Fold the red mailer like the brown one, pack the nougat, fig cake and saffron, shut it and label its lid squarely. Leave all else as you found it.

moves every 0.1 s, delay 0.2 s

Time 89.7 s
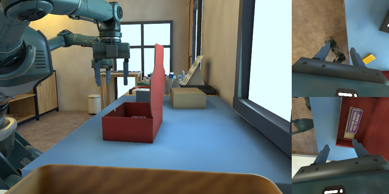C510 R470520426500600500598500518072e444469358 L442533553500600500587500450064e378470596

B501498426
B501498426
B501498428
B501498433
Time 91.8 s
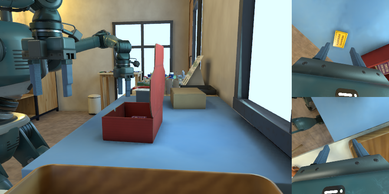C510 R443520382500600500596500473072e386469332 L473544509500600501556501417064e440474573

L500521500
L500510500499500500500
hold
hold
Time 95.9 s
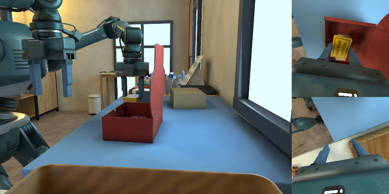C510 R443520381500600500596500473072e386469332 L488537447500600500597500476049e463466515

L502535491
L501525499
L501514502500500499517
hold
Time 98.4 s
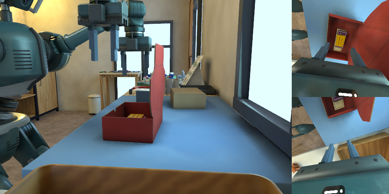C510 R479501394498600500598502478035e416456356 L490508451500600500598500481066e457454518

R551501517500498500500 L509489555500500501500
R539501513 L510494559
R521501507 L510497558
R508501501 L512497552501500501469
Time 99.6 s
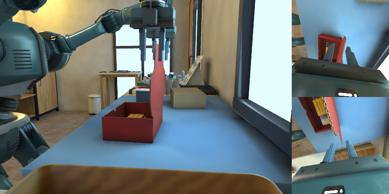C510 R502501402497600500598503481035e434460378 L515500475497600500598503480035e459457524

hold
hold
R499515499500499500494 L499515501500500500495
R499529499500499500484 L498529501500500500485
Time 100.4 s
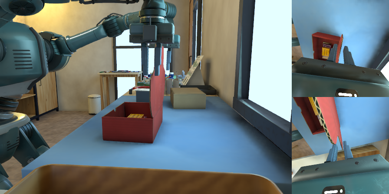C510 R502512402497600500598503482019e433463374 L517512472497600501598503480020e461462520

L500503500
R500500500
hold
R499500500500501499500 L498500500500498500500
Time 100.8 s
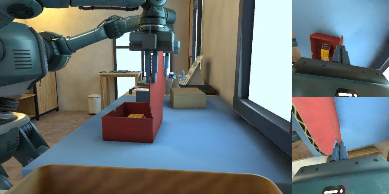C510 R502516402497600500598503481003e434465373 L517515472497600501598503480003e462464521

R493500502500511497500 L493500501499487497500
R487500503499523494500 L486500502499475494500e491486523
R483501506500535492500e482485482 L481501501498464493500e489483524
R482501508501543492500e482483485 L480502500496457493500e489484521
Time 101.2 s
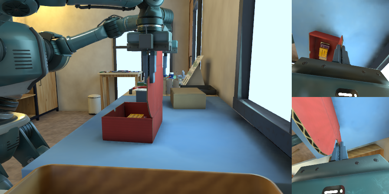C510 R499516403502600499594498465002e431463369 L514515472503600500600497498002e460461526

R483502511503546492500e484484489 L480503497495454493500e489485517
R485503513504547491500 L480504495493453493500e489484513
R486504514506547490500 L481505493491453493500e489484509
R488504515507546490500 L483506492490454493500
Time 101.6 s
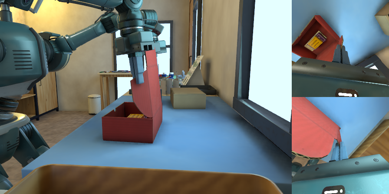C510 R492517406513599498559490420002e425458364 L506516471513599498584490553002e456456533

R490504515508544490500 L485506491489456493500
R492505514509540490500 L487506491489460493500
R493505510507530490500 L489506493490470493500
R493506507504519490500 L491507496492481492500
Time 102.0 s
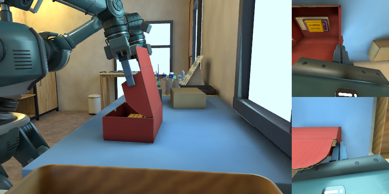C510 R487519413528596495490498401002e419450363 L498518467528596495526498596002e451448535

R491508504500510486500 L490511501494491487500e494495507
R487512503498504482500 L487514504496497482500e499503512
R485516502496501480500e497498497 L486517504496499479500e503508511
R486518501496501480500e505508497 L487519504496499479500e508515506
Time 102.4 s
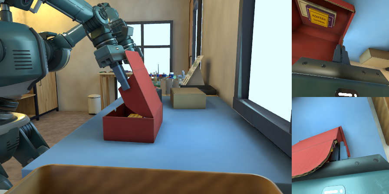C510 R483523415545589492473504404002e417447364 L494522466544589492510504599002e449445536

R489518500496501480500 L489519503496500480500e512520502
R491515500496500483500 L492516503496501483500
R495509500497500490500 L495510502498500490500
L499504501499499497500
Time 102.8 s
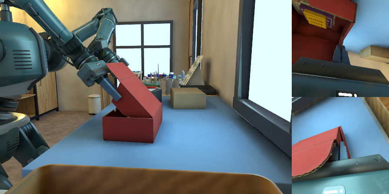C510 R478530416569571487476506403002e418448364 L489529467569571487513506599002e452451539

R501500499
hold
L501501501500500500520
hold
hold
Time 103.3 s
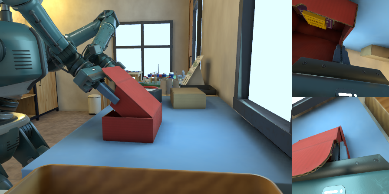C510 R477531416573567486476506403002e421450365 L488530467573567486513506599002e454453538

hold
hold
hold
L499499500
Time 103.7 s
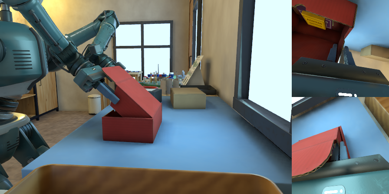C510 R477531416573567486476506403002e420450365 L488531468573567486513506599022e454453538

L494494501
L488488503
L484484508500500501500
L485482513501500504500
L492483526502500507500e477490535
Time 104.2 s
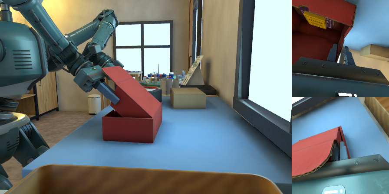C510 R477531416573567486476506403002e420450365 L485528468573567486513506599022e452452539

L499483535502500509514e474502549
L502475527505501516500e480509542
L501467511507502522500e488501518
L498462499508504525500
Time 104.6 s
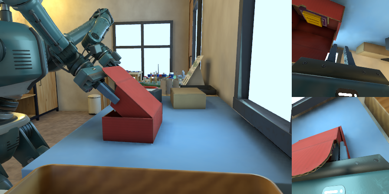C510 R477531416573567486476506403002e420450365 L481520478567574487513506599025e443449554

R500500500500500499500 L496464492508504526500
L494473478506503525500
L491485463504502522500
L490494454504501519500
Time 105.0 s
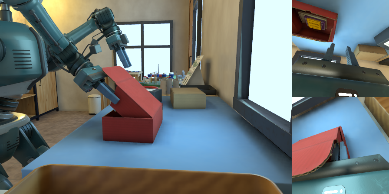C510 R477531416573567486476506403002e421450365 L481505480537593494516500599036e441447555

L490502452503500516500
L492510459502500513500
L494515471501500509500
L495516486501500504500e505504484
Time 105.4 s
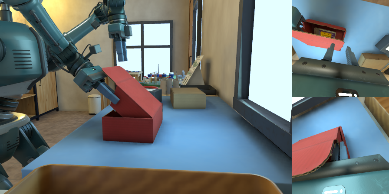C510 R477531416573567486476506403002e421450365 L477501462508600499518500598036e450445534

R501500500500500499520 L495515496
L497508500
L499504501
hold
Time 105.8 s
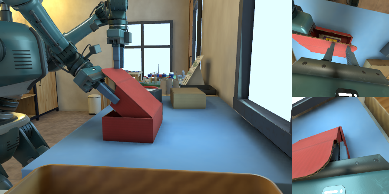C510 R477531416573567486476506403005e421450365 L475508454500600500518500598036e453447525

R499499500
R493494501
R487487502501500501500
R483483500501500503500
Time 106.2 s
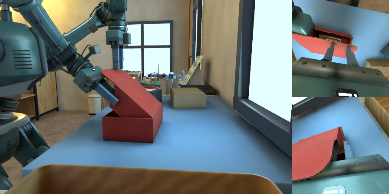C510 R476531416574566486476506403022e420450365 L475508454500600500518500598036e453448525

R481481494501501504500
R482481479502501507500
R488485464502499510500e456507456 L499502500
R505490457501497518500e462514460 L494509501
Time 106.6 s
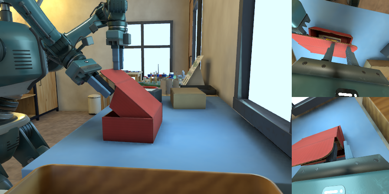C510 R469524414571569486476506403022e410446358 L474508454500600500518500598036e453448525

R523494458500494525540e481517475 L489517502
R535501468502494527540 L485524504
R538508477503496527540 L484529504
R539512484504498525540 L485531504
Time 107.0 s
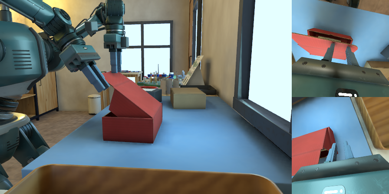C510 R472520399553584490479501402025e400451347 L472512455500600500518500598036e453448526

R539513489504499524540 L487531504
R535512492504499521540 L489532503
R531510494503500517539 L490534502
R520506495502500510500 L492531501
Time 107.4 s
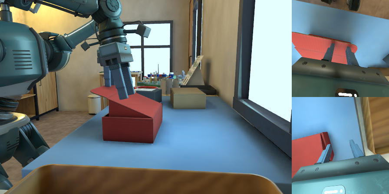C510 R488524391517598496482500402061e416457354 L466525456500600500518500598036e455451528

R508502498501500504500 L495525501e504506495
L497515500
R500499499 L498506500
hold
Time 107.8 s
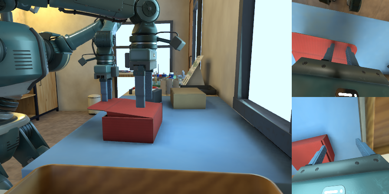C510 R497527390499600500483500402097e427464363 L463538457500600500518500598036e457455526

hold
hold
hold
R508504513
R516509527
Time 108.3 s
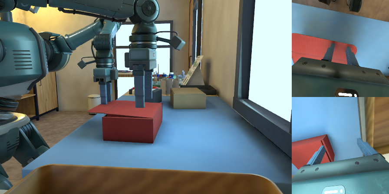C510 R497527389500600500482500402100e427463363 L462539457500600500518500598036e458456525

R523513539
R526514545
R524515549
R520514552
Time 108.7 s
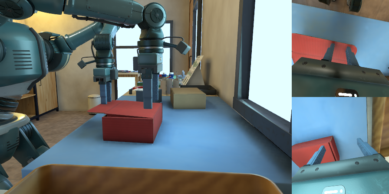C510 R505531402500600500482500402100e436468377 L462539457500600500518500598036e458456525

R515512554
R511513552
R506521544
R502529533 L500503500
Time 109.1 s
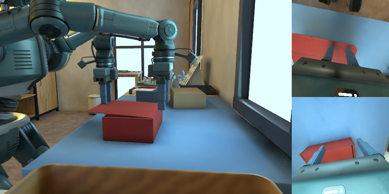C510 R512536421500600500482500402100e443475393 L462539457500600500518500598036e458456525

R499528517 L500513500
R497522506 L500524500
R495512500 L500530500
R492504500 L500534501
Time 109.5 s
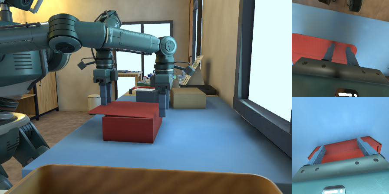C510 R513546436500600500483500402100e445483406 L462541457500600500518500598036e458457525

L500534500
R498500500 L501528500
L502515500
L501502500
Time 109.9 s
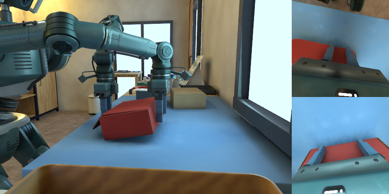C510 R511549436501600500482500402100e445482402 L462556457500600501518499598036e462464521

L502486500
L503473499
L504467499
R497500502 L505467499
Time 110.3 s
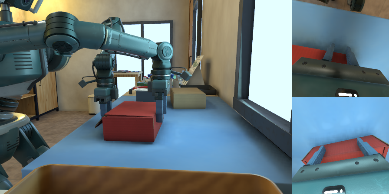C510 R511549436501600500481500402100e445482402 L462554457500600501518499598036e461462522

L512473497
L519481496
L523490495499500500500e500499498
L524496495
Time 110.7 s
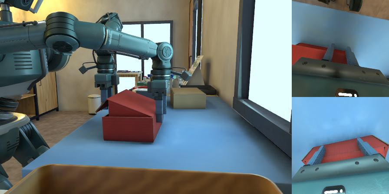C510 R511549436501600500482500402100e445482402 L465542456500600501518499598036e459458524

L518501496
L512503497
L506506499
L502508499
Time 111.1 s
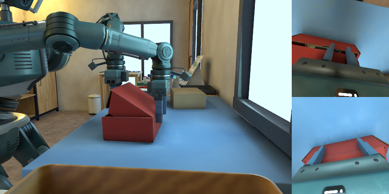C510 R511550436501600500482500402100e445482402 L472541455499600500518500598036e460459523

L501507500
hold
hold
R502493496500500501460
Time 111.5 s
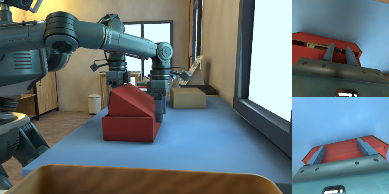C510 R511549436501600500482500402100e445482402 L474542455500600499518501598036e460460523

R503485490500500500460
R499469483500499500460e495477485
R492457478500499500460e491466475
R480455478501500500460e486460464
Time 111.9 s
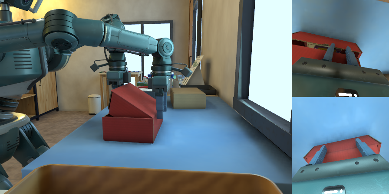C510 R511545433501600500482500402087e444481401 L474542455500600499518501598036e460460523

R470464480501500501466
R465485485500500501500
R465506491
R475514496
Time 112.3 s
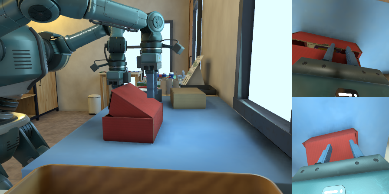C510 R501528424501600500482500402051e438465387 L474542455500600499518501598036e460460523

R486513500
R494511502
R496511501
R495513501
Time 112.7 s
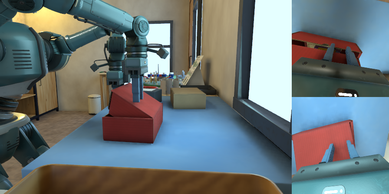C510 R491532423501600500482500402039e434461377 L474542455500600499518501598036e460460523

R495514501 L500506500
R497513500 L499503500
R498509500 L497499501
R498510500 L490496502
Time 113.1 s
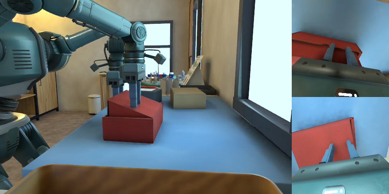C510 R489536423501600500482500402039e434462377 L474542455500600499518501598036e460460523

R499508500 L483493504
R499508500 L474487505
R499510500 L471484506
R499510500 L481489504
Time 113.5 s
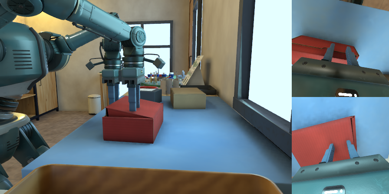C510 R489540424500600500482500402039e434463376 L466539456500600500518500598036e458457525

R500509500 L493497502
R500509500
R501508500
R501506500
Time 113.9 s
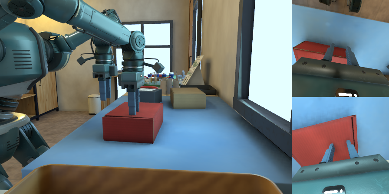C510 R488542424500600500482500402039e435464376 L461536457500600500518500598036e457455527

hold
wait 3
L501501499
hold
hold
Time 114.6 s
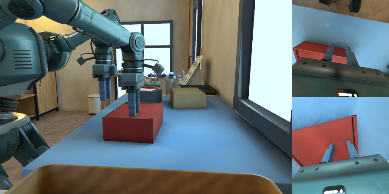C510 R488543424500600500482500402039e435465376 L461536457500600500518500598036e457455527

hold
R501492499500498500500 L509498514499507497500
R502480497500494500488 L517496529498514493500
R502472492500484500500 L523493543497520490500
R500475485500473500500 L526492549498524488500e481502556
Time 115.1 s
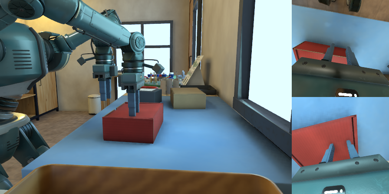C510 R488542423500600500483500401039e435464376 L463536459502600500522500598036e457455529

R499484479500463500500 L528492551499525488500e476506557
R498491476500456500500 L528493551500525487500e472513557
R497495475500452500500 L527493552501525486500
R497495476500452500500 L523494552503524486500e467531555
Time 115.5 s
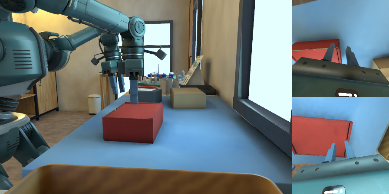C510 R488532416501600500529500404027e430463368 L475533482519598492556496583036e446458559

R498494475499452500500 L516496554504524486500e460539554
R498494476499454500500 L507499556504524485500e449548552
R497495479500460500500 L500500557505523485500e439553547
R498496483500468500500 L495501560507522484500
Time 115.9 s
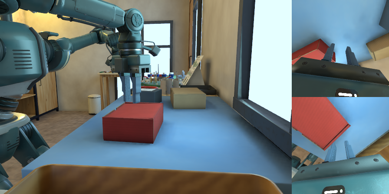C510 R487529406501600500584499446027e426466361 L483530505536592486579478557036e428474582

R499499491499482500500 L494502559508522484500
L494502559509522484500
L494502559509521483500
R500500500 L493502560510521483500e432548491
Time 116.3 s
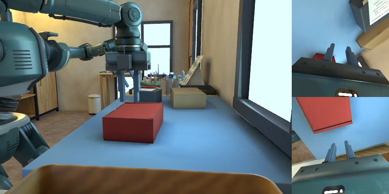C510 R487528400501600500598499481027e424467358 L481531530552583480585454526036e397499594

L493502560511520482500e443540484
L494502558512519482500e454531482
L495503550511515485500e468522485
L496501537509511488500e481514489
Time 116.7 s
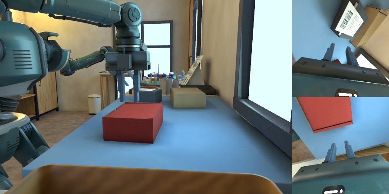C510 R487528400501600500598499481027e424467358 L479531553564573475575434498036e376514590

L498500521506506493500e491508494
L499500507
hold
hold
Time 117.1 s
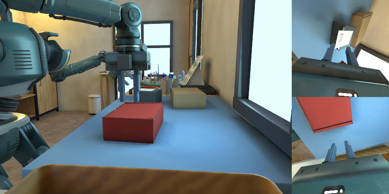C510 R487528400501600500598499481027e424467358 L476532570572564472560423477036e366521585

L511511495
L522522491500501500500
L524523491e518496506
L519519493e516498504
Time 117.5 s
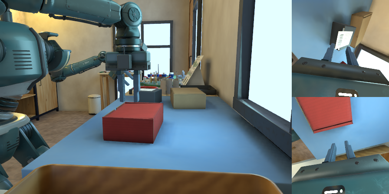C510 R487528400501600500598499481027e424467358 L478534569572564473560423477036e367521586

L512512495
L506506497500499500484
L503497499
L500491500500500500480
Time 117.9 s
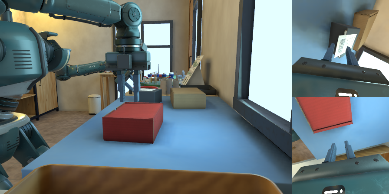C510 R487528400501600500598499481027e424467358 L486542566571564472560423476036e374519588

L500488500
L501491500
L500494500
hold
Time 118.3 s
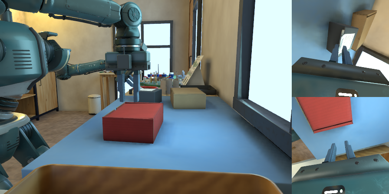C510 R487528400501600500598499481027e424467358 L487540566571564472560423477012e375518588

hold
L500500500500500500488
hold
hold
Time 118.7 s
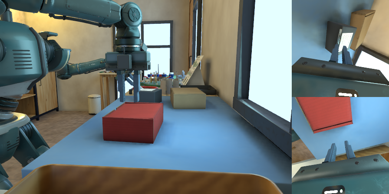C510 R487528400501600500598499481027e424467358 L487538565571564472560423477012e375518589

hold
L500500500
hold
L500499500
